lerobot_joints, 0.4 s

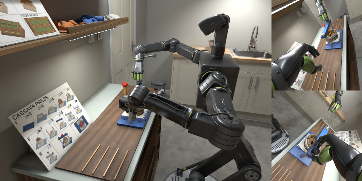R joints 103 43 -100 93 130 -65 -57, 460 -109 219, 0 0 -100, -15 99 0, 35, tips 15 22 124, 24 72 125, 6 72 125, -10 40 66, -22 39 60. L joints 122 95 -114 113 124 -58 -44, 391 333 238, 15 -21 -97, -56 79 -26, 35, tips 15 -22 124, 24 -72 125, 6 -72 125, -10 -40 66, -21 -39 60. Torso joints 431. Base. Camera 164 1076 699, 24 -88 -40, -96 -27 0
{"right_j1.pos": 102.9, "right_j2.pos": 42.5, "right_j3.pos": -100.3, "right_j4.pos": 92.5, "right_j5.pos": 129.5, "right_j6.pos": -65.3, "right_j7.pos": -56.7, "right_grip.pos": 37, "right_thumb_x.pos": 15.0, "right_thumb_y.pos": 21.7, "right_thumb_z.pos": 124.3, "right_index_x.pos": 23.8, "right_index_y.pos": 72.0, "right_index_z.pos": 125.3, "right_middle_x.pos": 5.9, "right_middle_y.pos": 71.7, "right_middle_z.pos": 125.0, "right_ring_x.pos": -9.9, "right_ring_y.pos": 39.9, "right_ring_z.pos": 66.0, "right_little_x.pos": -21.5, "right_little_y.pos": 38.8, "right_little_z.pos": 59.6, "left_j1.pos": 122.1, "left_j2.pos": 95.5, "left_j3.pos": -113.9, "left_j4.pos": 113.2, "left_j5.pos": 124.2, "left_j6.pos": -57.8, "left_j7.pos": -44.0, "left_grip.pos": 37, "left_thumb_x.pos": 15.0, "left_thumb_y.pos": -21.7, "left_thumb_z.pos": 124.1, "left_index_x.pos": 23.9, "left_index_y.pos": -72.0, "left_index_z.pos": 125.3, "left_middle_x.pos": 6.4, "left_middle_y.pos": -72.2, "left_middle_z.pos": 125.5, "left_ring_x.pos": -9.9, "left_ring_y.pos": -40.1, "left_ring_z.pos": 65.6, "left_little_x.pos": -21.4, "left_little_y.pos": -39.1, "left_little_z.pos": 59.7, "t1.pos": 431.3, "forward.pos": 0.0, "left.pos": 0.0, "turn_left.pos": 0.0}

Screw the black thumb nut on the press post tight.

{"right_j1.pos": 99.2, "right_j2.pos": 25.3, "right_j3.pos": -96.6, "right_j4.pos": 70.5, "right_j5.pos": 133.8, "right_j6.pos": -100.3, "right_j7.pos": -104.2, "right_grip.pos": 36, "right_thumb_x.pos": 14.9, "right_thumb_y.pos": 21.9, "right_thumb_z.pos": 124.2, "right_index_x.pos": 23.8, "right_index_y.pos": 71.9, "right_index_z.pos": 125.3, "right_middle_x.pos": 5.9, "right_middle_y.pos": 71.6, "right_middle_z.pos": 125.0, "right_ring_x.pos": -9.9, "right_ring_y.pos": 39.9, "right_ring_z.pos": 65.6, "right_little_x.pos": -21.4, "right_little_y.pos": 38.6, "right_little_z.pos": 59.8, "left_j1.pos": 122.4, "left_j2.pos": 95.6, "left_j3.pos": -113.6, "left_j4.pos": 113.2, "left_j5.pos": 124.3, "left_j6.pos": -58.2, "left_j7.pos": -43.7, "left_grip.pos": 37, "left_thumb_x.pos": 14.8, "left_thumb_y.pos": -21.5, "left_thumb_z.pos": 124.6, "left_index_x.pos": 23.7, "left_index_y.pos": -72.7, "left_index_z.pos": 125.7, "left_middle_x.pos": 6.4, "left_middle_y.pos": -72.2, "left_middle_z.pos": 125.5, "left_ring_x.pos": -9.9, "left_ring_y.pos": -40.2, "left_ring_z.pos": 65.7, "left_little_x.pos": -20.7, "left_little_y.pos": -39.1, "left_little_z.pos": 58.9, "t1.pos": 428.7, "forward.pos": 0.0, "left.pos": -0.1, "turn_left.pos": 0.0}
